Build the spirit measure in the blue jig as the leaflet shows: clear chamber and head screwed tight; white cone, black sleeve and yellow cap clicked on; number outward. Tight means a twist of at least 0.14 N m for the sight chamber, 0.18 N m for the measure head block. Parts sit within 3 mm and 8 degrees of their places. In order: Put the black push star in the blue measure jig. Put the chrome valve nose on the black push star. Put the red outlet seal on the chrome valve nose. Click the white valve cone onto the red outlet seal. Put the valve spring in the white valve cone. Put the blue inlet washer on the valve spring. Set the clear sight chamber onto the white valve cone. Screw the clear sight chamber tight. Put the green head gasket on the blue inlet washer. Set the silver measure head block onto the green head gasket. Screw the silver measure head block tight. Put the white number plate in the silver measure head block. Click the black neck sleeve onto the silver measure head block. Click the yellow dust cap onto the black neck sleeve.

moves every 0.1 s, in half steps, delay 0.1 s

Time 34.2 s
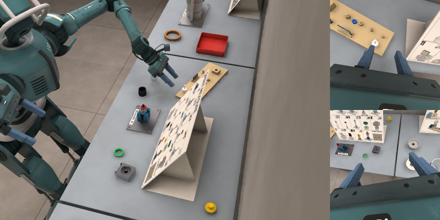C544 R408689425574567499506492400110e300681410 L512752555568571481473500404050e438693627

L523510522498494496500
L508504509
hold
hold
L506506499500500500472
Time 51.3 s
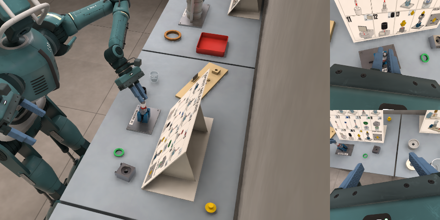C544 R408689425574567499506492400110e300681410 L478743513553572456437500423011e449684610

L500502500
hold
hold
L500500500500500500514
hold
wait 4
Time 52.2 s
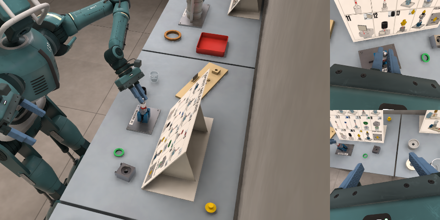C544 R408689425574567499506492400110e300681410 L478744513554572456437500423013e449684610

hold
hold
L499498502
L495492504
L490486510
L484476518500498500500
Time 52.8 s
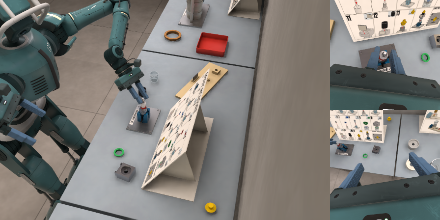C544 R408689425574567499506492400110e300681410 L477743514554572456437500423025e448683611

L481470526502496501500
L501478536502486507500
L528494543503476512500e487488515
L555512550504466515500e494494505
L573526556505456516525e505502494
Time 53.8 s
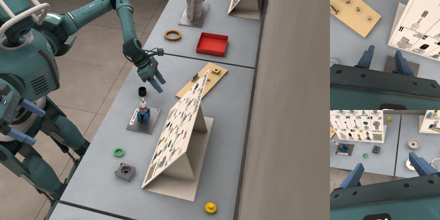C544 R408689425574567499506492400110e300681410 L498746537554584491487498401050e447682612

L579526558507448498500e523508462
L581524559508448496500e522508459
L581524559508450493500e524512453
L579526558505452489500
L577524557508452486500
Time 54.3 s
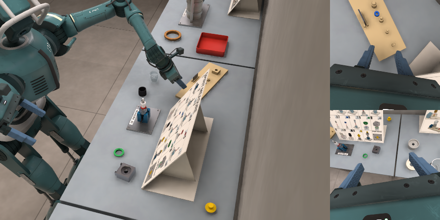C544 R408689425574567499506492400110e300681410 L520753554552583522534503406050e453686602

L576522556507454483500
L571520549507458483500
L554514537506468485500
L535508523504482488500
L516504512502492494500
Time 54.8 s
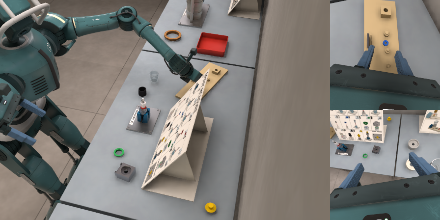C544 R408689425574567499506492400110e300681410 L540759568548573548570501429050e459695587

L505502504
hold
hold
L505504504501504498479
L511510508501508498500
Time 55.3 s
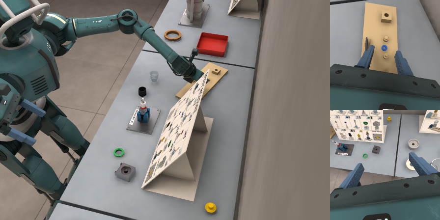C544 R408689425574567499506492400110e300681410 L542760569549572549571500429046e459696586

L517522515500512500500
L522528521500516500500
L520530520500514500500
L515526513500510500500
L506518505
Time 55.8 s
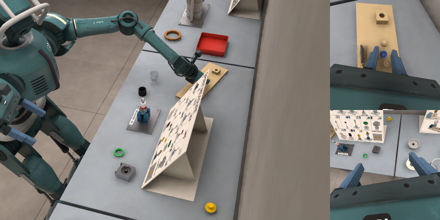C544 R408689425574567499506492400110e300681410 L546766573554572544563500422029e459699589

L502510501
hold
L500502500
L500500500500500500485
hold
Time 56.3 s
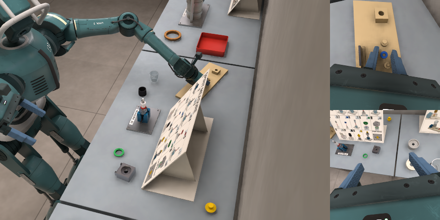C544 R408689425574567499506492400110e300681410 L547768574554572543562500421029e459700589

hold
hold
hold
hold
L500492500
L497480498500502500500
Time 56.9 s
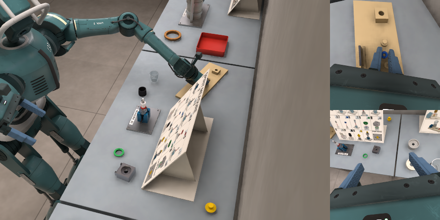C544 R408689425574567499506492400110e300681410 L547768574554572543562500421016e459700589

L482466487498508503500
L468456476498516506500
L451450462498524509500
L437448451496530512500e480448545
L431448445495534511500
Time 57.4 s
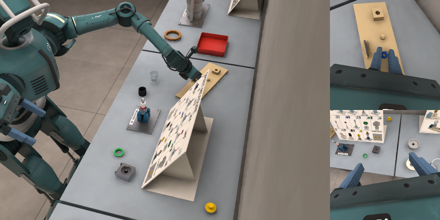C544 R408689425574567499506492400110e300681410 L538757567556575534550502413016e456693596

L429450445496534509500
L429450445497536508500
L430450444497536508500
L428452442498536506500
L427456441496538505500
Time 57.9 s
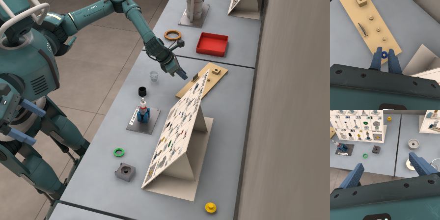C544 R408689425574567499506492400110e300681410 L519743552558580512519501402016e450682608

L424468442496538502500e481482523
L421480439497540500500e483484520
L420492436497542498500e488492513
L418496435496540495500
L417498437496540492500
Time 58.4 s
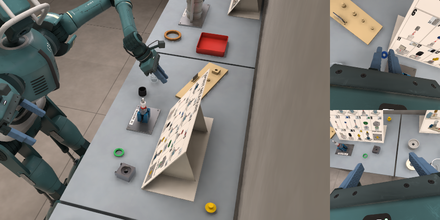C544 R408689425574567499506492400110e300681410 L495737534559580485478498403016e445678614

L418498435497542490500
L420500436497540490500
L425500443495536489500e505494486
L444500459497526490500e505494489
L463498473498516493500e505498489
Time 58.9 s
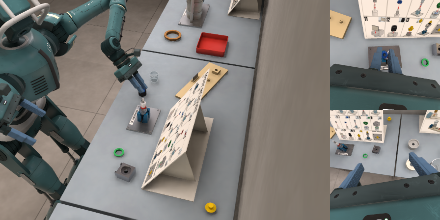C544 R408689425574567499506492400110e300681410 L476736519558573464448499415016e445678613

L483500485500508497500
hold
hold
hold
hold
L504500498
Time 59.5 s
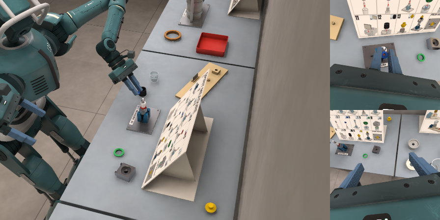C544 R408689425574567499506492400110e300681410 L473736517557572461443500418016e446678611

L509502494
L517504490
L522506487
L519510487
L512514491498500499500
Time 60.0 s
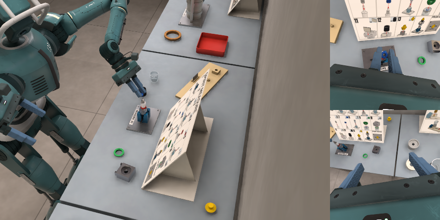C544 R408689425574567499506492400110e300681410 L477737514557572461443500417016e448679608

L507518498
L503518500
L500514500
L499510502
L499506502
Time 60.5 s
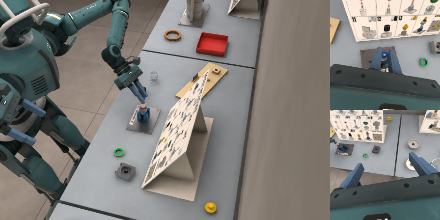C544 R408689425574567499506492400110e300681410 L478741514558572461444500417016e449681608

L500502500
hold
hold
L500500500500500500515
hold
hold
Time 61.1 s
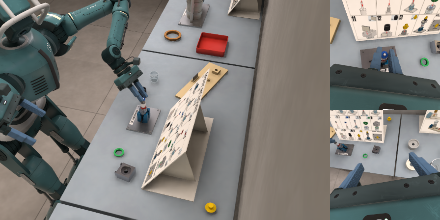C544 R408689425574567499506492400110e300681410 L478742514558572461444500417021e449682608

hold
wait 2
L496496502
L492488507
L489482522500496507500
L491482543498488516500e473486537
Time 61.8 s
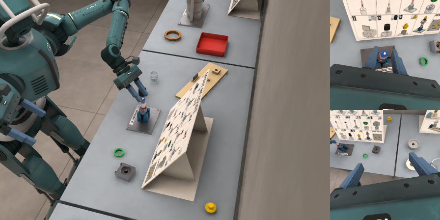C544 R408689425574567499506492400110e300681410 L477741514558572461444500417032e449681608

L497488565495476526500e463490550
L507496585494466538500e457504562
L516504596495460544526e456510560
L518506597497456545500
L518514597501454543500
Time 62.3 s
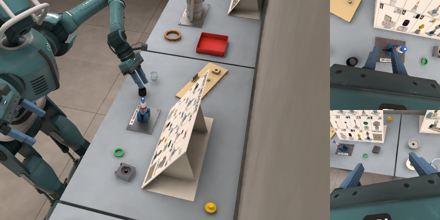C544 R408689425574567499506492400110e300681410 L478738536542586472473482405036e437681625

L518522597502454541500
L518534597506452539500
L518544597508450536500
L517548595512450534500e495508506
L515548591514452532500e499502502
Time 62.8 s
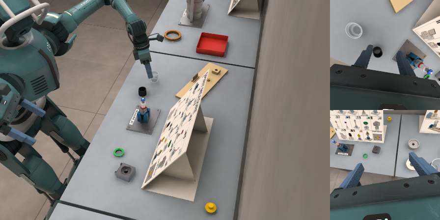C544 R408689425574567499506492400110e300681410 L483747562516598489524485404058e432686631

L514538575512460524500
L510528554511472515500
L505514531507484510500
L502506511
hold
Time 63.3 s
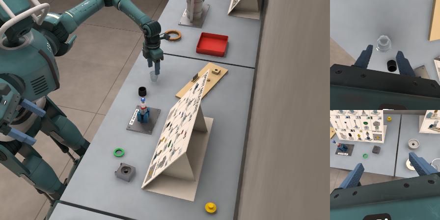C544 R408689425574567499506492400110e300681410 L485754578500600500551500414058e433687630

L500500500
hold
L502502501
L502508501
L502518501
L500528503
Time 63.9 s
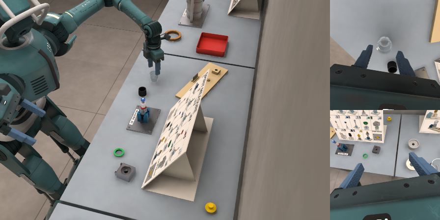C544 R408689425574567499506492400110e300681410 L486756578500600500551500414058e433688630

L500530503
L499528502
L500522500
L500514500
hold
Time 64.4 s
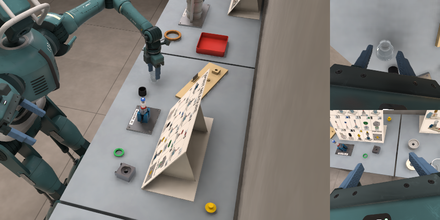C544 R408689425574567499506492400110e300681410 L485763578500600500551500414058e434690630

L500502500
L500500500500500500478
hold
hold
hold
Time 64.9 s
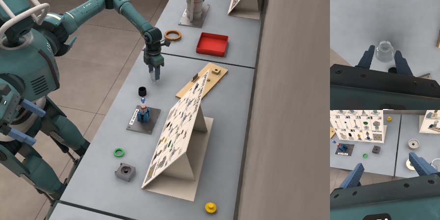C544 R408689425574567499506492400110e300681410 L486763578500600500551500414044e434690630

hold
hold
L500500500500500500493
hold
L500500500500500500504
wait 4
L500492500
L500480497500498500500
L498462486500494500500
L496446472500490500500
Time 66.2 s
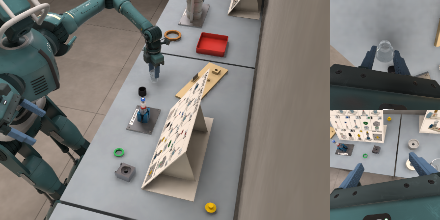C544 R408689425574567499506492400110e300681410 L485760578500600500552500415041e434690630

L493434455500486500500
L493426442500480500500e517462473
L492424437500478500500e520456465
L490426436500478500500e520458463
L490426436500478500500e520460460
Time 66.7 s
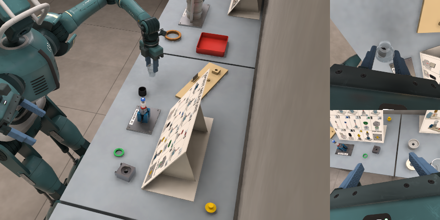C544 R408689425574567499506492400110e300681410 L484741564500600500565500424041e437681624

L490426436499476502500e518456456
L490432433499476502500e517458453
L489444430500476500500
L488468425500474500500
L489490417498472499500
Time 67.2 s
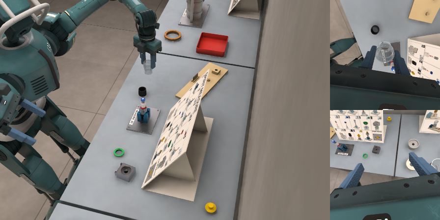C544 R408689425574567499506492400110e300681410 L481724545500600501581500441041e442670612

L489508413498470499500
L488518412500468500500
L487522413499468502500
L486520421497472500500
L492514440498480499500
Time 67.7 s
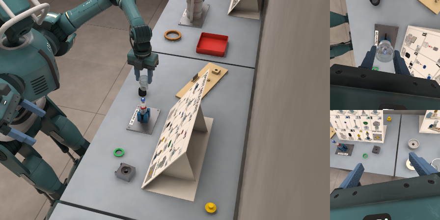C544 R408689425574567499506492400110e300681410 L477727520500600501595500469041e450666590

L496508462500486500500
L497504483
hold
L500500500
hold
hold
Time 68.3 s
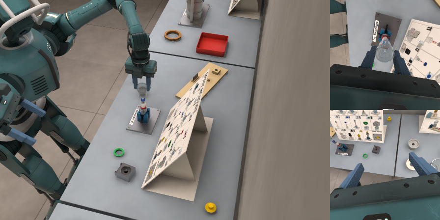C544 R408689425574567499506492400110e300681410 L476729515500600501597500475041e451666585

L500502500e497494500
L500506500498500499500
L500514500
L500522503
L499528502
L500534500
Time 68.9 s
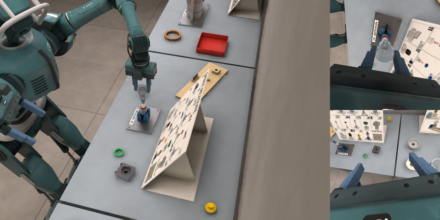C544 R408689425574567499506492400110e300681410 L476732515500600500597500475041e451666585

L501540498
L500542500
L500538500
L500534500
L500524500
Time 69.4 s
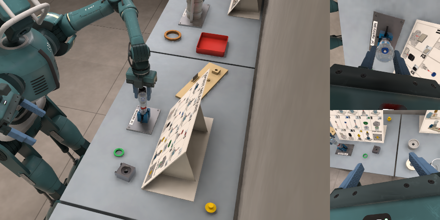C544 R408689425574567499506492400110e300681410 L476742515500600500597500475041e453670585

L500512500
L500504500
hold
hold
L500504500500544500500
L500504500500588500500
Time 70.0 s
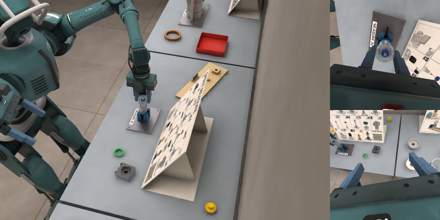C544 R408689425574567499506492400110e300681410 L476745515500600500596500471041e454672584

L500504500500604500500
L500504500500604500500
L499504502500604500500e504514505
L499504502500606500500
L499504502503606500500
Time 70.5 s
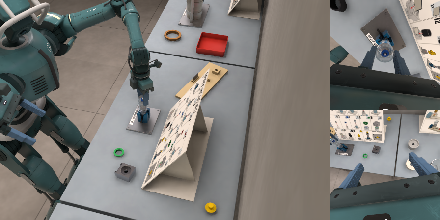C544 R408689425574567499506492400110e300681410 L476745515500600500540499408041e455676586

L499504502503606500500
L500504503502606501500
L500504503502604501500
L500504503502604501500e502510504
L500504503502606501500
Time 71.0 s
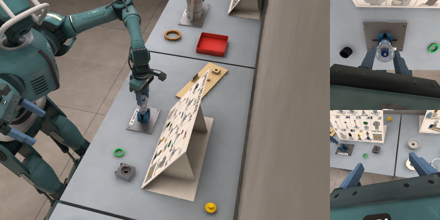C544 R408689425574567499506492400110e300681410 L476745514500600499446500416041e456680587

L500504503503606500500
L500504503501606498500
L499504504500606500500
L500504503502604501500
L500504503503604500500e501506498
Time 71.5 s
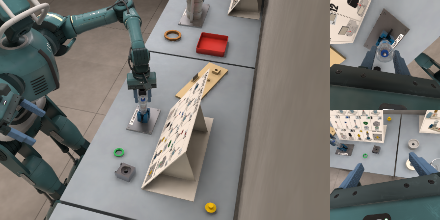C544 R408689425574567499506492400110e300681410 L476745514500600499400500499041e457684588

L500504503503606500500
L500502503501606498500
L500502503501606498500
L502502504503604500500
L500502503503604500500
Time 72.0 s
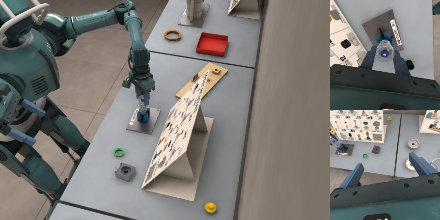C544 R408689425574567499506492400110e300681410 L476745515500600499453501588041e458687588

L500502503503604500500e501504498
L500502503501604498500
L502502501501604498500
L502502501503604500500
L502502501503604500500
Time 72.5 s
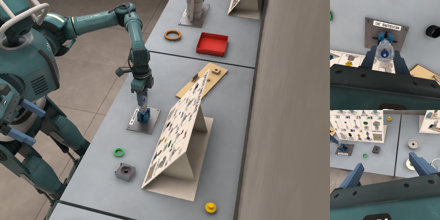C544 R408689425574567499506492400110e300681410 L476745515500600500547500588041e458689588

L502502501501598498500
L502502501501562498500e500498500
hold
hold
L502502501500500500500
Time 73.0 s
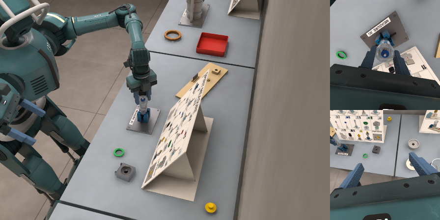C544 R408689425574567499506492400110e300681410 L476745515500600500587500549041e458690588

hold
hold
L502502501501498498511
hold
L500500500500500500500
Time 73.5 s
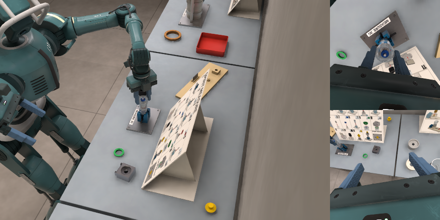C544 R408689425574567499506492400110e300681410 L476745515500600500587500549049e458690588

hold
L498500499500492500500
L500500500500454500500
L500500500500414500500
L500500500500394500500
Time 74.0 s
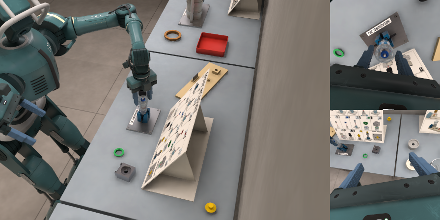C544 R408689425574567499506492400110e300681410 L476745515500600500574500568052e458689588

L500500500500392500500e498490499
L500500500498392499500
L500500500498392499500
L500500500499390502500
L500500500499390502500e497486500
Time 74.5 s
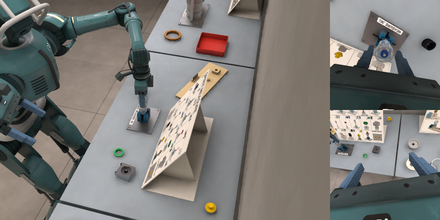C544 R408689425574567499506492400110e300681410 L476745515500600500481500598052e458688588

L500500500500392500500
L500498500498392499500
L500500500497392500500
L500500500499392502500
L500500500500390500500e497484498
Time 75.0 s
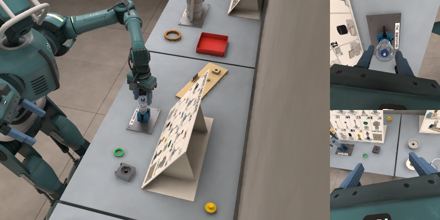C544 R408689425574567499506492400110e300681410 L476745515500600500410500543052e457685588

L500500500500390500500
L500500500500392500500
L500500500500392500500
L500500500498392499500e496484499
L500500500498392499500
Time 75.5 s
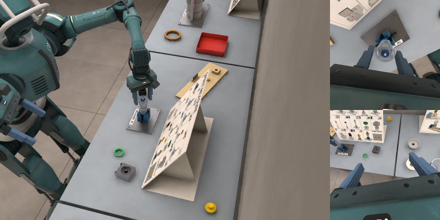C544 R408689425574567499506492400110e300681410 L476745515500600500416500445052e457682587

L500500500499392502500
L500500500499390502500
L500500500500390500500e496482495
L500498500500392500500
L500500500500392500500
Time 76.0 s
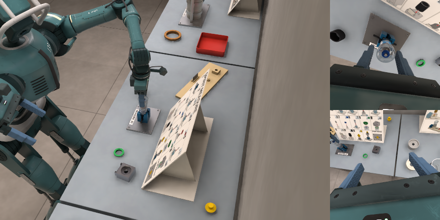C544 R408689425574567499506492400110e300681410 L476745515500600500514500401052e456677586

L500500500500392500500
L501500498498392499500e493480492
L500500500497392500500
L500500500499392502500
L500500500500398500500
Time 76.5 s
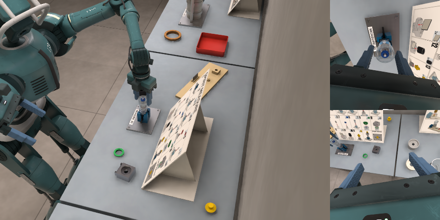C544 R408689425574567499506492400110e300681410 L476745515500600500588499452052e454673585

L500500500500436500500
hold
hold
L500500500500500500484
hold
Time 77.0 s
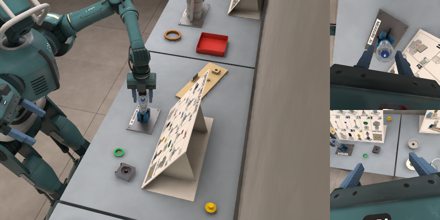C544 R408689425574567499506492400110e300681410 L476746515500600500600500498052e454671584

hold
hold
L500500500500508500500
L500500500500546500493
L500500500500586500504
